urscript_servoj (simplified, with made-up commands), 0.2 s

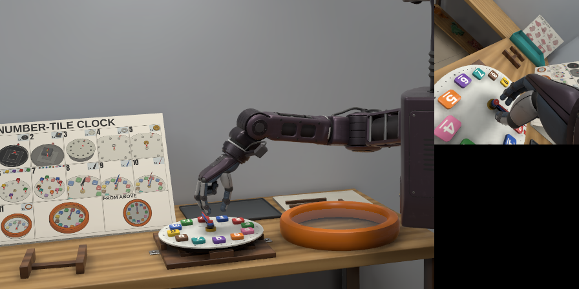R joints 70 50 -66 97 74 -63 8, 557 -158 867, 0 1 -100, 81 59 0, 21, tips 13 23 104, 20 58 107, 6 55 105, -8 34 55, -18 33 50. Torso joints 561. Base. Camera -86 1244 1276, 40 -90 -17, -91 -40 -4
servoj([1.2188, 0.8763, -1.1519, 1.6987, 1.2850, -1.0963, 0.1379])
rq_move(190)
set_thumb([0.013, 0.023, 0.104])
set_index([0.020, 0.058, 0.107])
set_middle([0.006, 0.055, 0.105])
set_ring([-0.008, 0.034, 0.055])
set_little([-0.018, 0.033, 0.050])
set_torso([0.561])
set_base([0.000, 0.000, 0.0000])

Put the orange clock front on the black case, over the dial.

servoj([1.2222, 0.8770, -1.1508, 1.7007, 1.2868, -1.1018, 0.1390])
rq_move(194)
set_index([0.020, 0.055, 0.105])
set_little([-0.017, 0.033, 0.050])
set_base([0.000, 0.000, 0.0003])
